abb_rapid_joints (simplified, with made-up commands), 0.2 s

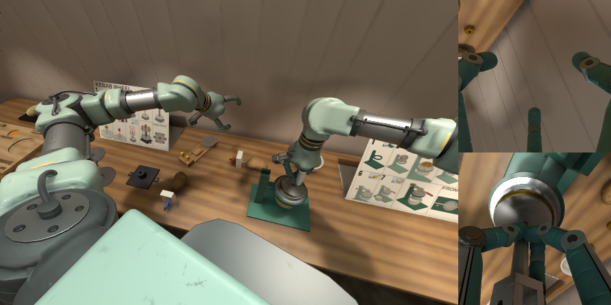R joints 94 10 -101 93 124 -96 94, 470 16 207, -3 -1 -100, 96 29 -3, 2, tips 0 -17 143, 1 -6 140, 0 5 142. L joints 68 69 -70 120 66 -68 -20, 573 328 282, 75 -12 -65, 15 99 -1, 92, tips 0 54 147, 47 -27 147, -47 -27 147. Torso joints 470. Base. Head 30 49. Camera 94 43 683, 57 33 -75, 50 -87 0
T_ROB_R: MoveAbsJ [93.9,10.0,-101.0,92.9,123.9,-96.0,94.0], v10, fine, tool0;
T_ROB_R: g_MoveTo 2.3;
T_ROB_R: Set_thumb [0.0,-16.6,142.8];
T_ROB_R: Set_index [1.5,-6.1,139.9];
T_ROB_R: Set_middle [-0.3,4.5,142.4];
T_ROB_L: MoveAbsJ [68.2,68.9,-69.8,120.4,65.9,-67.9,-20.1], v10, fine, tool0;
T_ROB_L: g_MoveTo 92.4;
T_ROB_L: Set_thumb [0.0,54.4,146.8];
T_ROB_L: Set_index [46.9,-27.0,146.8];
T_ROB_L: Set_middle [-46.7,-27.3,146.6];
Set_torso [469.5];
Set_base [0.0,0.0,0.0];
Set_head [30.1,48.6];

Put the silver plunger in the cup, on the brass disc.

T_ROB_R: MoveAbsJ [93.4,10.4,-100.9,93.6,122.8,-95.8,93.4], v20, fine, tool0;
T_ROB_R: g_MoveTo 18.4;
T_ROB_R: Set_thumb [0.0,1.4,132.8];
T_ROB_R: Set_index [-21.3,-12.0,122.0];
T_ROB_R: Set_middle [21.8,-12.6,120.7];
T_ROB_L: MoveAbsJ [68.2,68.8,-69.8,120.4,65.9,-68.0,-20.1], v10, fine, tool0;
T_ROB_L: g_MoveTo 93.0;
T_ROB_L: Set_thumb [0.0,54.5,146.8];
T_ROB_L: Set_index [47.0,-26.9,146.8];
T_ROB_L: Set_middle [-46.3,-26.9,146.6];
Set_base [0.0,0.1,0.0];
